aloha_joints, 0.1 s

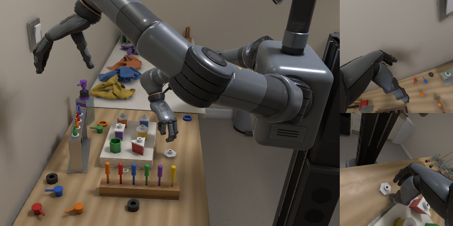R joints 35 57 -43 117 101 -85 -74, 409 -127 87, 0 0 -100, -64 77 0, 36, tips 17 21 124, 26 73 125, 6 73 125, -13 40 66. L joints 100 67 -66 78 -104 90 -129, 639 200 462, 0 0 -100, -94 -34 0, 96, tips 17 13 122, 29 -106 123, 6 -107 125, -18 -107 121. Torso joints 652. Base. Camera 278 961 764, 10 -88 -47, -99 -14 6
[1.748, 1.169, -1.150, 1.363, -1.819, 1.579, -2.251, 1.00, 0.017, 0.013, 0.122, 0.029, -0.106, 0.123, 0.006, -0.107, 0.125, -0.018, -0.107, 0.121, 0.608, 1.001, -0.757, 2.050, 1.759, -1.480, -1.284, 0.37, 0.017, 0.021, 0.124, 0.026, 0.073, 0.125, 0.006, 0.073, 0.125, -0.013, 0.040, 0.066, 0.652, 0.000, 0.000, 0.000]

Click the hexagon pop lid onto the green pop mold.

[1.747, 1.168, -1.151, 1.362, -1.819, 1.578, -2.251, 1.00, 0.017, 0.013, 0.122, 0.029, -0.106, 0.123, 0.006, -0.107, 0.125, -0.018, -0.107, 0.121, 0.575, 0.977, -0.804, 2.065, 1.710, -1.459, -1.324, 0.38, 0.017, 0.021, 0.124, 0.026, 0.073, 0.125, 0.006, 0.073, 0.125, -0.013, 0.040, 0.066, 0.652, 0.000, 0.000, 0.000]
